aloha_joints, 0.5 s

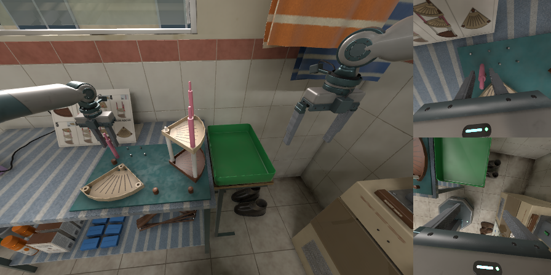R joints -22 131 25 119 123 -71 40, 476 -369 267, 0 0 -100, 0 -100 0, 128. L joints 103 46 -113 76 102 -79 27, 700 403 101, 0 0 -100, 0 -100 0, 42. Torso joints 668. Base. Camera 140 -8 582, 76 -7 -64, -9 -100 0
[1.795, 0.794, -1.980, 1.320, 1.784, -1.375, 0.472, 0.33, -0.378, 2.284, 0.428, 2.073, 2.144, -1.232, 0.692, 1.00, 0.668, 0.000, 0.000, 0.000]

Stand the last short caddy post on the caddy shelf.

[1.793, 0.795, -1.979, 1.320, 1.783, -1.373, 0.471, 0.00, -0.378, 2.284, 0.428, 2.072, 2.144, -1.232, 0.691, 1.00, 0.668, 0.000, 0.000, 0.000]
